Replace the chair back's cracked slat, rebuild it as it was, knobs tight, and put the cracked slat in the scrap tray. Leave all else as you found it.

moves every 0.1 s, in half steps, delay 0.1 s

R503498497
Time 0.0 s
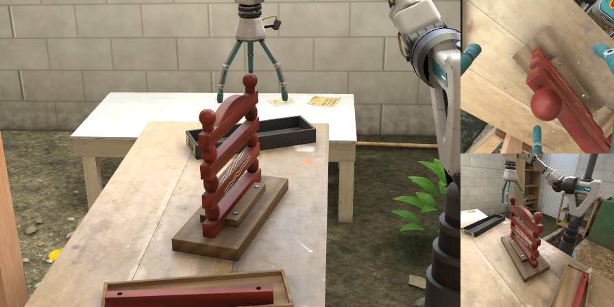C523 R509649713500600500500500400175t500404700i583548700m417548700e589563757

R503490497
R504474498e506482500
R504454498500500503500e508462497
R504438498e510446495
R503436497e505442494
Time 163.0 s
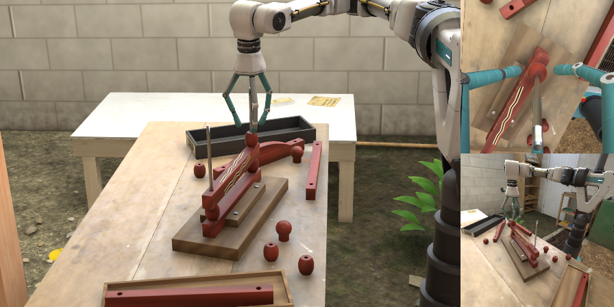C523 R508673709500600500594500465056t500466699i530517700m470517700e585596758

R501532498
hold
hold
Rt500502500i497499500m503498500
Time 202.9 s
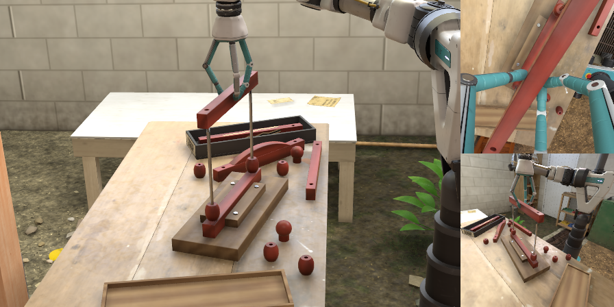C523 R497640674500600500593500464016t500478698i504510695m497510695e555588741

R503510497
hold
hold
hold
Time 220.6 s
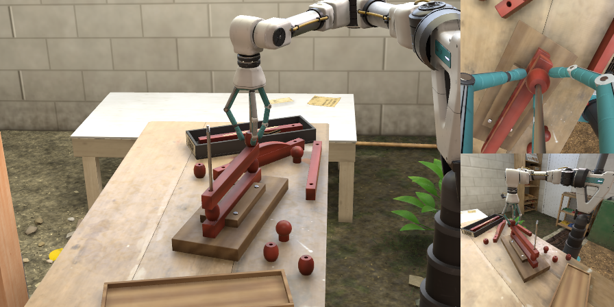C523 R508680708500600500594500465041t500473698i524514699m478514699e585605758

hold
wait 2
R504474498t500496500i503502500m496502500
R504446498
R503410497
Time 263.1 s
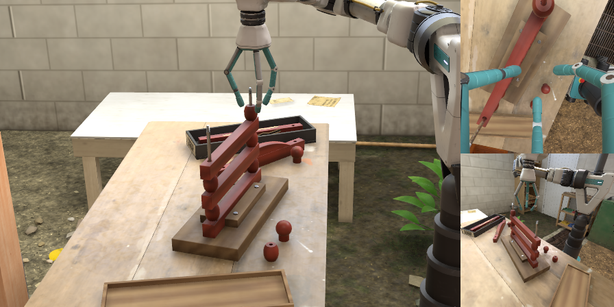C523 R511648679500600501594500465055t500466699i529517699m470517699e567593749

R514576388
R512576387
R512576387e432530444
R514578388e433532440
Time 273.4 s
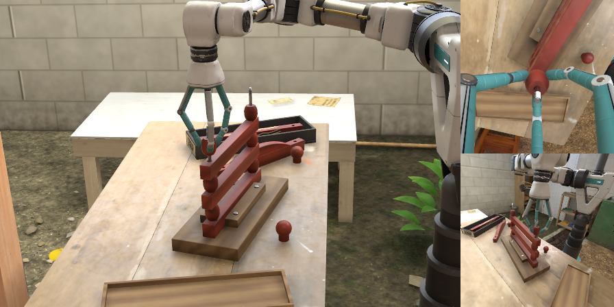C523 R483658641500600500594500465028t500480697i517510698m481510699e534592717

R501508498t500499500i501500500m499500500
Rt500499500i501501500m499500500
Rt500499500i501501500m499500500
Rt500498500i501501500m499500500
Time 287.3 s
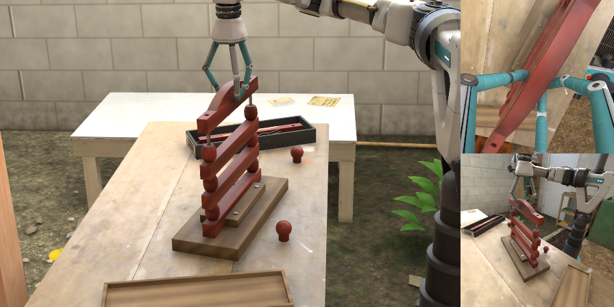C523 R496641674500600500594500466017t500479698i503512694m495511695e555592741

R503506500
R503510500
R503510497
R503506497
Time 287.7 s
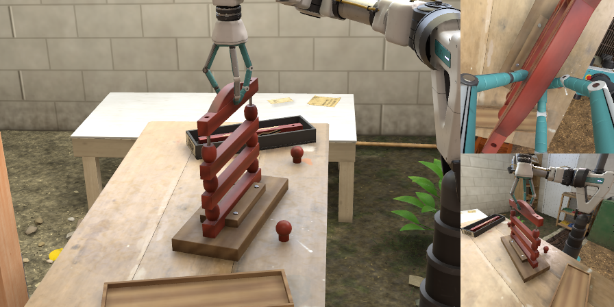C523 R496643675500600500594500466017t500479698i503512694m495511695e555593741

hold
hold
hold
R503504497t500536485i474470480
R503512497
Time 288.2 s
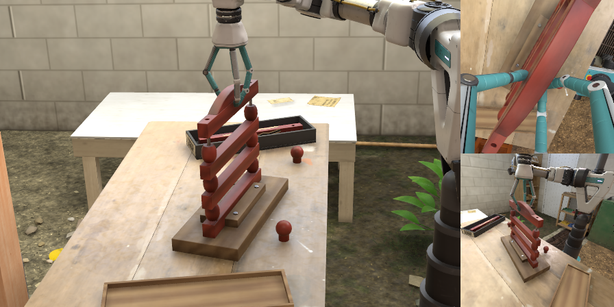C523 R496644675500600500594500466017t500479698i503512694m495511695e555593741

R503522497
R501524498
R501524498
R501518498
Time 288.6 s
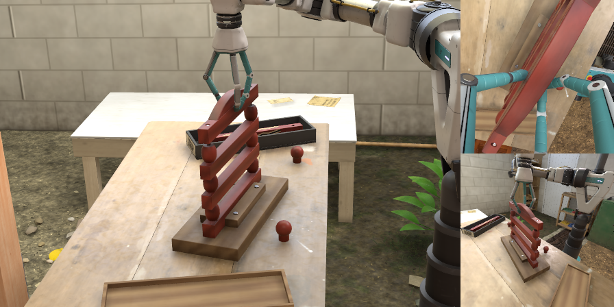C523 R497647674500600500594500466017t500479698i503511694m495511695e555595741

hold
hold
hold
hold
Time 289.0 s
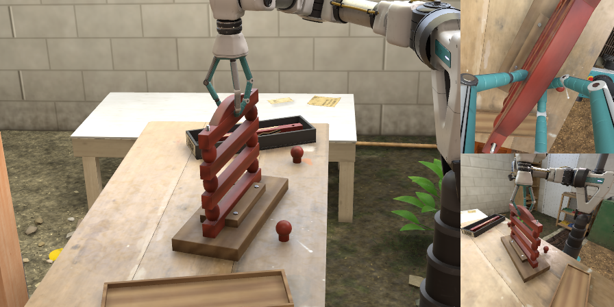C523 R497650675500600500594500466017t500479698i503511694m495511695e556596742

R500498497t500519494i485485492m515486492
Rt500501500i500500501m500500501
Rt500499500i501500500m499500500
Rt500498500i501500500m499500500
Rt500498500i501500499m499500499
Rt500498500i502500500m498500500
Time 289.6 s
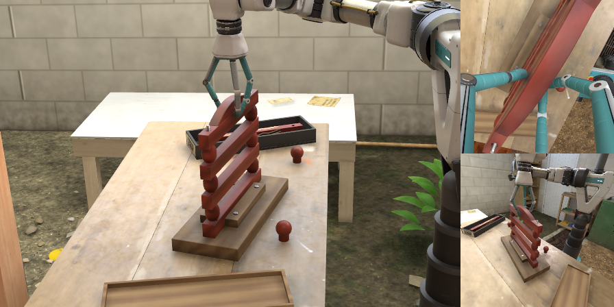C523 R496650674500600500594500466023t500476699i505514695m493514695e555596742

Rt500492500i516504502m485503502
Rt500488500i525507503m476506503
Rt500491500i526505503m476505503
Rt500497501i512501502m489502502
Ri502499501m498499501
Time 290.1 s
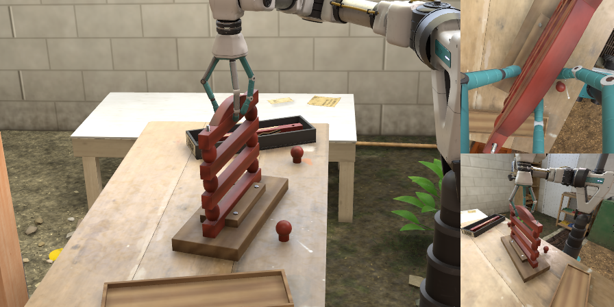C523 R496650674500600500594500466051t500466699i524518698m475518698e555596742

hold
hold
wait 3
R504476498500496500500i499499500m501500500
R504450498500492500500
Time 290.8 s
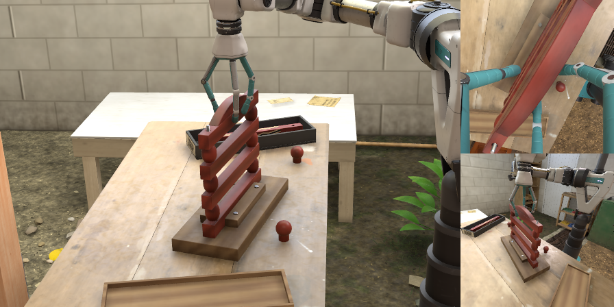C523 R496650674500600500594500466058t500465700i531518699m469518699e555596742

R505416494500488500500e498462496
R512400486500486500500e498440493
R534416463500482500500e498440490
R559450440500480500500e493460489
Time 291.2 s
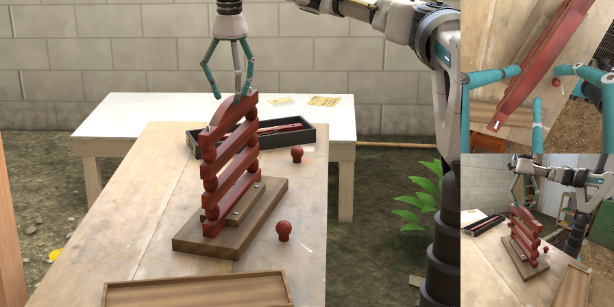C523 R497637673500600500596500473057t500465700i530517699m470518699e555590741

R573496423500480500500e492484491
R577534419500482500500
R572566425500482500500
R564584434500482500500
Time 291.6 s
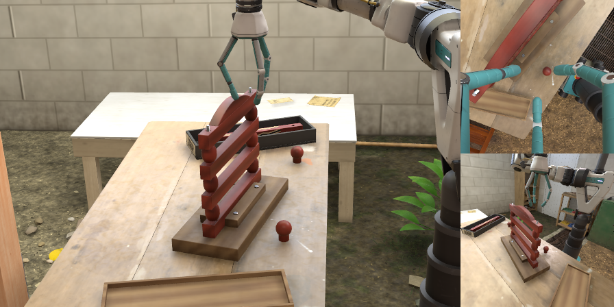C523 R508635662499600500599501484057t500465700i530517699m470518699e553585738

R554600446498482499500
R543608455498482499500
R534616466498482499500
R528618474500484500500e496560499
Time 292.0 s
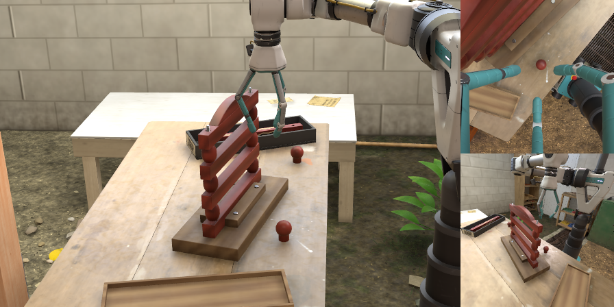C523 R518655652500600500600500496057t500465700i530517699m470518699e550592736

R524620475500484500500e497560500
R522620477500484500500e497562495
R522622477500482500500e500578494
R521620478499482502500e504582493
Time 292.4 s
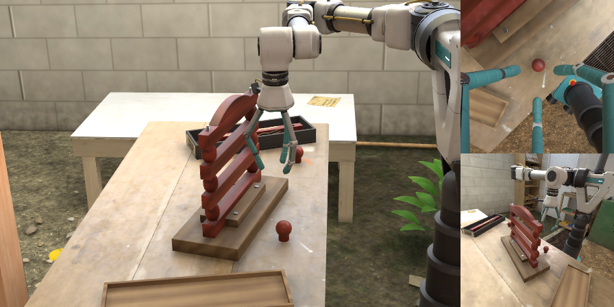C523 R522674648500600500600500505057t500465700i530517699m470518699e548603735

R518612482499484502500
R515598486499486502500
R511576491499490502500
R508556494500492500500
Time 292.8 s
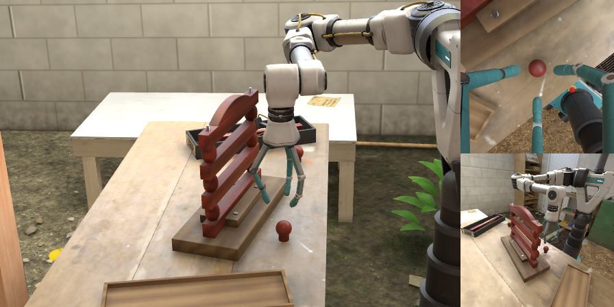C523 R525696645500600500599500516057t500465700i530517699m470518699e548616733

R504532495
hold
R501502498
hold
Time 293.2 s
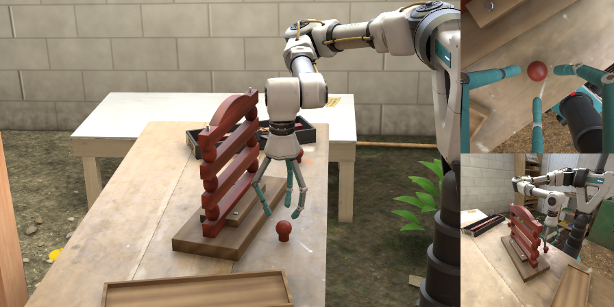C523 R525702644500600500598499519057t500465700i530517699m470518699e548621732

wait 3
R501498498
hold
hold
R500514497
R501530498
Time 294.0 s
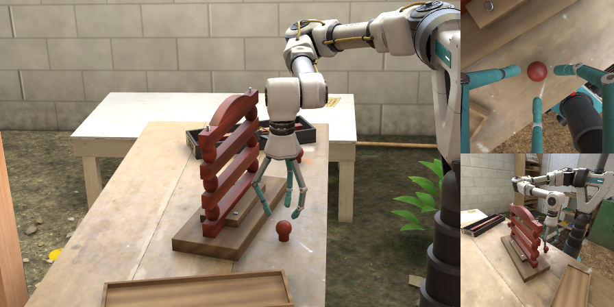C523 R525702644500600500598500519057t500465700i530517699m470518699e548621732

R501546498
R501548498
R501546498
R501536498
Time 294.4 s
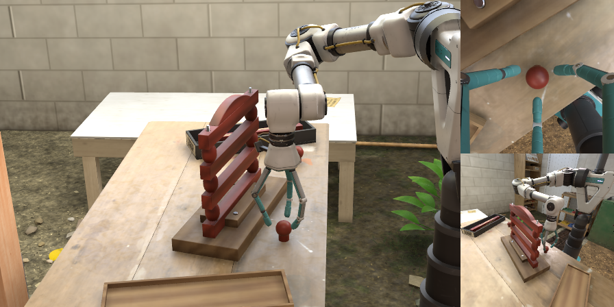C523 R525710644501600500598499518057t500465700i530517699m470518699e549624731

R503522497
hold
hold
Rt500503500i498499500m502499500
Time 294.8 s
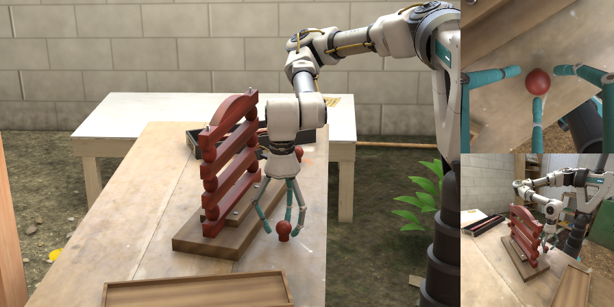C523 R525714644500600500598500519057t500465700i530517699m470518699e549627731

Rt500509500i494496500m507496500
Rt500512500i490494500m510494500
Rt500513500i490494500m510494500
Rt500506500i490494500m510494500
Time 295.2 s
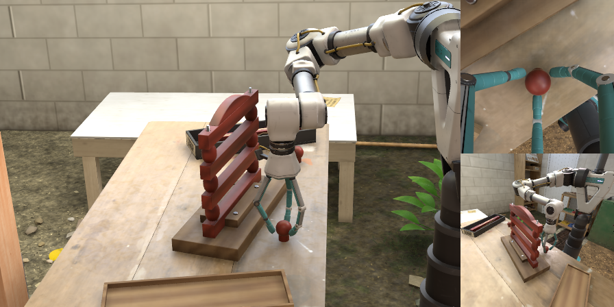C523 R525714644500600500598500519038t500476700i522513699m478513699e549627731

Rt500502500i499499500m502499500
Rt500515494i482489493m519489493
Rt500531487i464480482m536480482
Rt500540482i452473473m548472473
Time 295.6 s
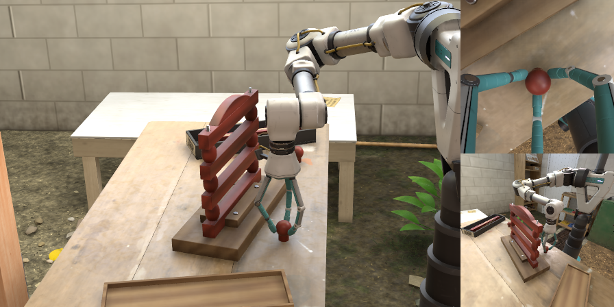C523 R525714644500600500598500519032t500479699i520512699m480512700e549627731

R501498498t500537484
Rt500535485i454471474
Rm548472473
hold
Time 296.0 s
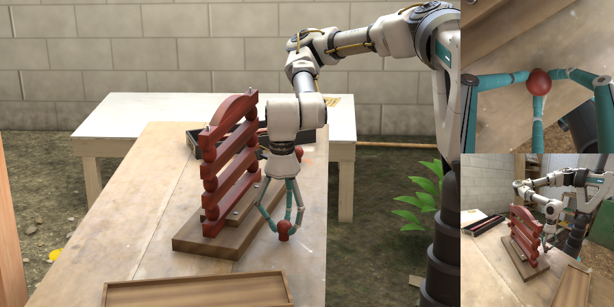C523 R525714644500600500598500519030t500481698i519513699m480512699e549627731

hold
R501474498500498500500
R501450498500494500500
R497416497500492503500
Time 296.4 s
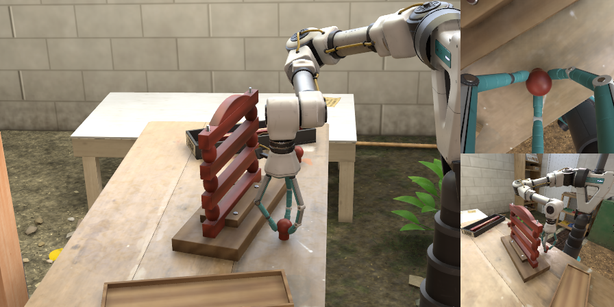C523 R525712644501600500598499519030t500481698i519512699m481512699e549627731

R493394496502488501500
R487378497500488500500
R481374497501486498500e486426504
R479372497501486498500e487424502
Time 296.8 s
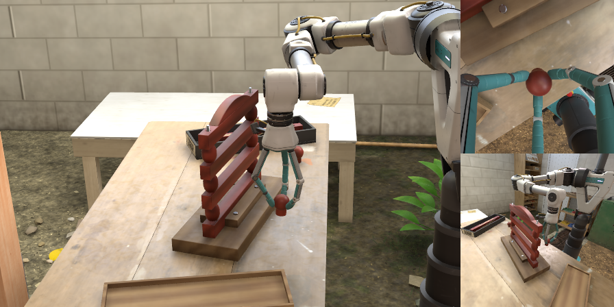C523 R524697644499600500597501525030t500481698i519512699m481512699e547618732

R478372495500486500500e488424498
R478372495500486500500
R477372496500486500500
R474372496501486498500
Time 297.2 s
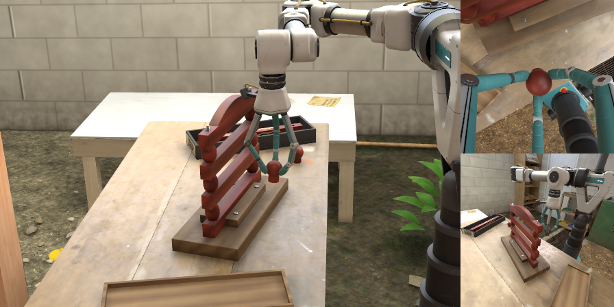C523 R519672644499600500594501534030t500481698i519512699m481512699e545605732

R471374494501486498500t500534486i453472473m548472472
R464376493501486498500
R454380492500486500500e488442480
R443386493500486500500e488440477
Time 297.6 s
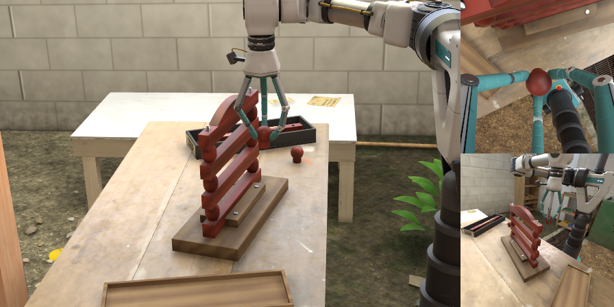C523 R513650643500600500591500542030t500481698i519512699m481512699e542594729

R433392493500486500500e490426468
R418406491500486500500e484434460
R407422489502486501500e484436454
R398450490502488501500e481452452
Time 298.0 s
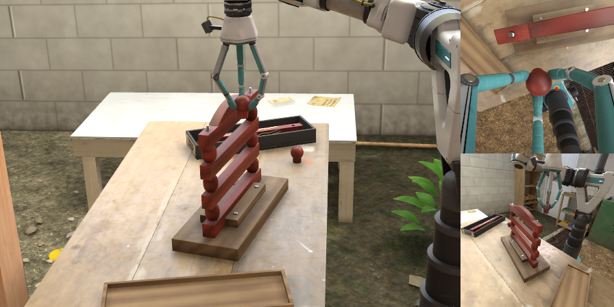C523 R500632642501600500587500550030t500481698i519512699m481512699e540581723

R398476490500488503500e478476455
R423504492500490503500e480498467
R454522495500492503500e486518485
R481522497e493516496
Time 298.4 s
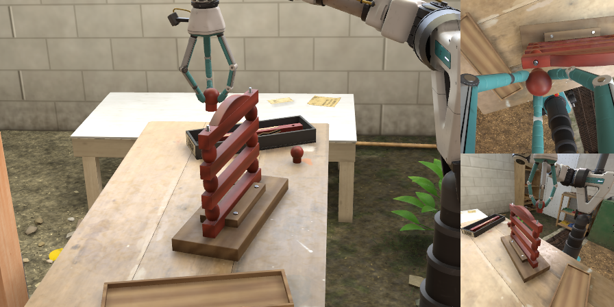C523 R485628641501600500583500556030t500481698i519512699m481512699e536575714

hold
hold
hold
hold
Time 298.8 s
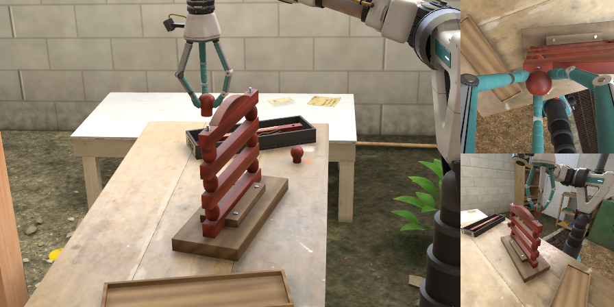C523 R482631641500600500582500557030t500481698i519512699m481512699e535577713

R504514498500486500500
R507528498500474500500t500533487i452472473
R507534498500474500500
R504528498500484500500
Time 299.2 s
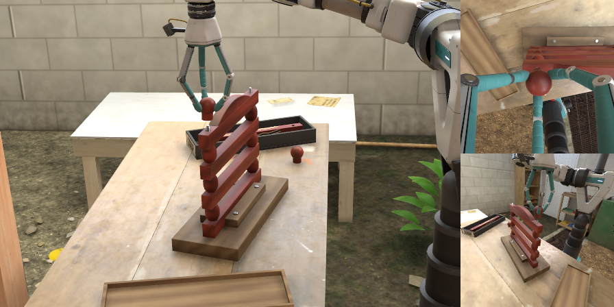C523 R482634641500600500576500565030t500481698i519512699m481512699e535579714

R503520497
R503516497
hold
hold
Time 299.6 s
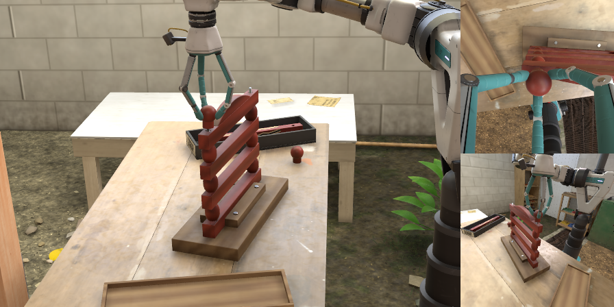C523 R483638641500600500573500568030t500481698i519512699m481512699e534581715

hold
R504496498i453474473m548475472
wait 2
R504498498
R503500500
R503502500
hold
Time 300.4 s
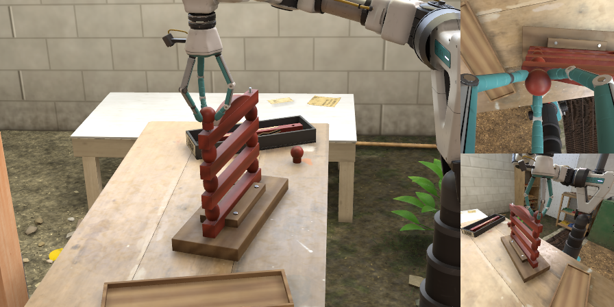C523 R482639641500600500573500568030t500480698i519511698m481511698e534582715

hold
R503500500500544500500e503496503
R503500500500590500500
R503500500500622500500
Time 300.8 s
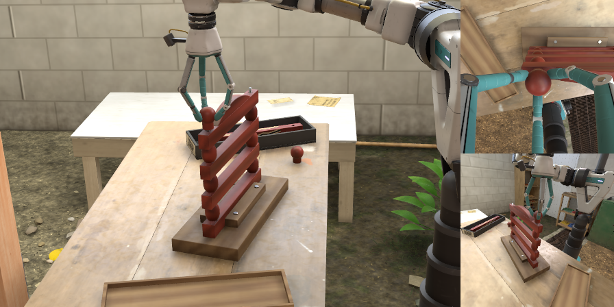C523 R482639641500600500577500563030t500480698i519511698m481512698e534582715

R504500498500630500500e507482504
R504500498500632500500
R504500498500634500500
R504500498500634500500e506484502
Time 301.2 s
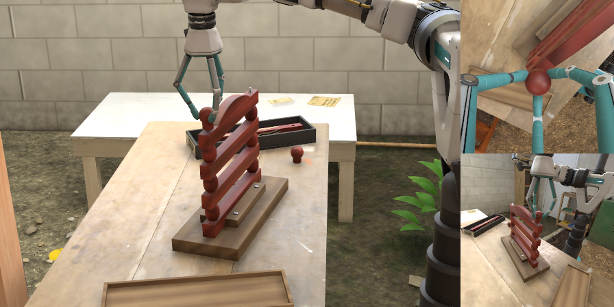C523 R482639641500600500600500492030t500480698i520511698m481512698e535578715

R504500498500634500500m547474474
R505500497500632500500e507478501
R505500497500632500500
R504500495500632500500
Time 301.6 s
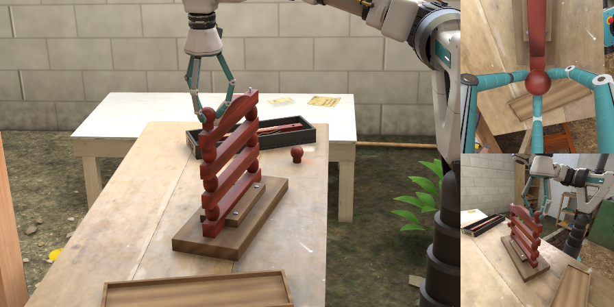C523 R482639641500600500554500416030t500479698i519511698m481511698e536575715

R504500495500634500500e506482500
R504500495500634500500
R504500495502632501500
R501500496500632500500i452475473e507480498
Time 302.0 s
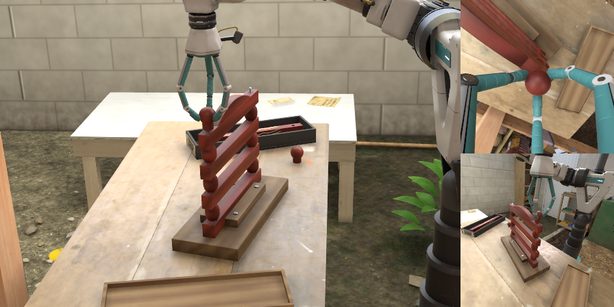C523 R483639641500600500476500403030t500479698i519511698m481511698e537571715

R501500496500632500500
R501500496500634500500e508476497
R501500496500634500500
R501500496500634500500e506474492
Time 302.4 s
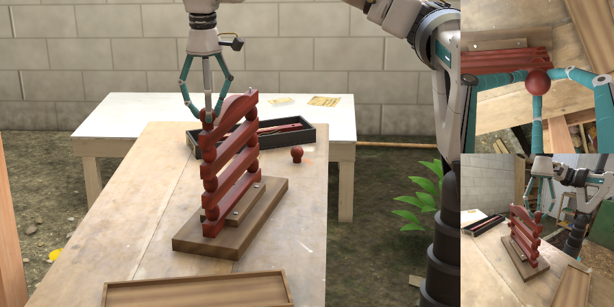C523 R483639641500600500419500442030t500479698i519511698m481511698e538567714

R501500496500632500500
R500500497500632500500
R500500497500632500500e508476494
R500500497500634500500
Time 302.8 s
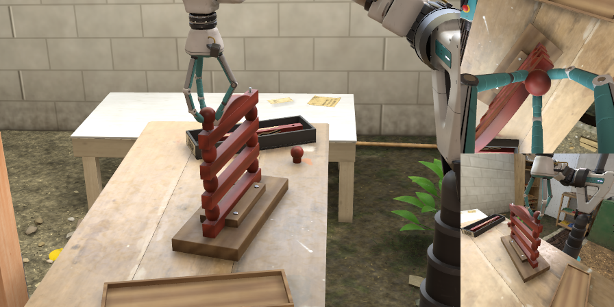C523 R483639641500600500404500529030t500480698i519511698m481511698e540563713

R500500497502634501500e511470491
R501500498500634500500
R501502498500626500500t500526491i462481482m537480482e510470488
R500500500500588500500t500509498i486493496m513493496
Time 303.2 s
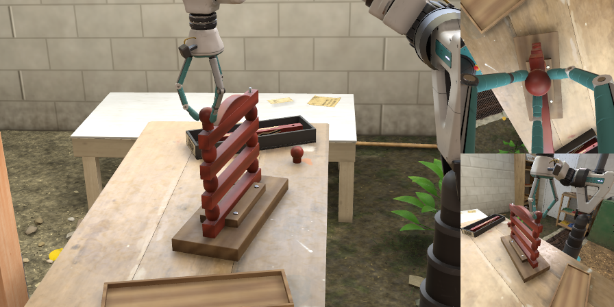C523 R483639641500600500447500585030t500480698i519511698m481511698e542557711

R501500498500546500500t500499500i500500501m499500500
Rt500499500i501500500
R501502498500504500500t500499500i501501500m499501500
R501500498t500499500i501501499m499501500
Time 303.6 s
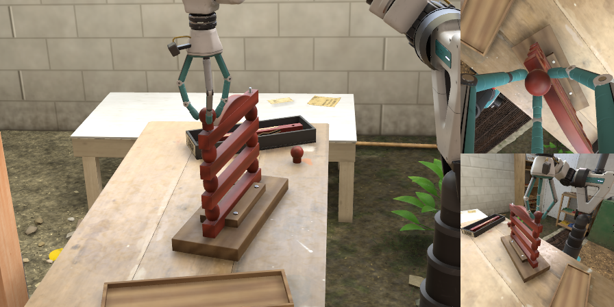C523 R483639641500600500484500599035t500477699i521512699m479513699e543554709

Rt500494500i504503500m496503500
Rt500490500i507504500m493504500
hold
Rm497501501
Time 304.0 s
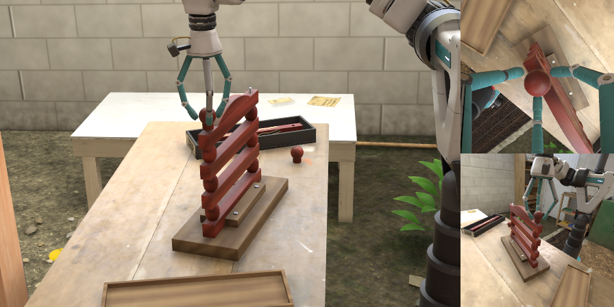C523 R483639641500600500484500599049t500469699i527515699m473516699e543554709

R503498497500492500500i501501501
R503496497500456500500
R501496498500414500500t500500501
R501496498500384500500e491530513
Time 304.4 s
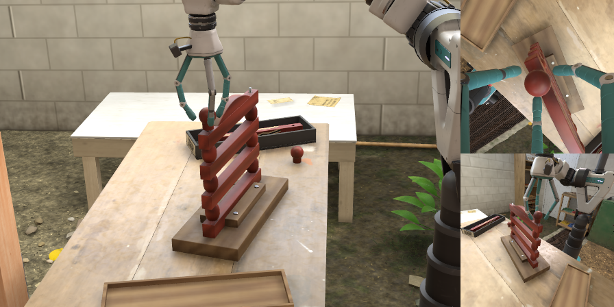C523 R483639641500600500476500597054t500466699i529517700m472516700e542555710

R503496500500372500500
R504496498502370501500
R503496497500370500500e489530509
R501496498500370500500
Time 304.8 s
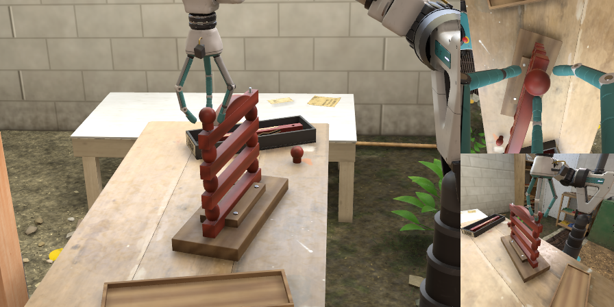C523 R483639641500600500412500547054t500466700i529517700m472516700e541560712

R501496498500370500500
R503496497502370501500e492528509
R503498497500370500500
R503498497500370500500e493522505
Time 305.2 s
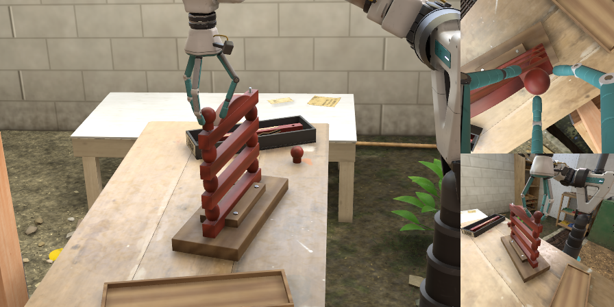C523 R483639641500600500405500470054t500466700i529517700m472516700e539565713

R503498497500370500500
R501498498502370501500
R503498497502370501500e492526503
R503498497502370501500
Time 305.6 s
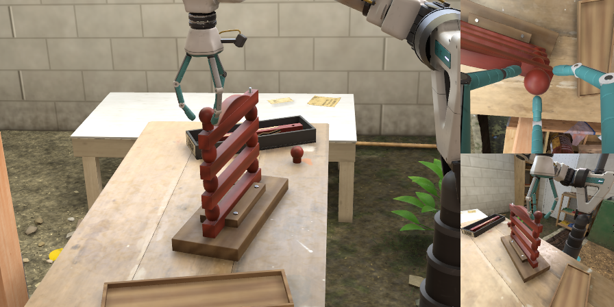C523 R483639641500600500455500411054t500466700i529517700m472516700e538569714

R503498497501370498500
R503498497501370498500e495522503
R501498498500370500500
R501496498500368500500
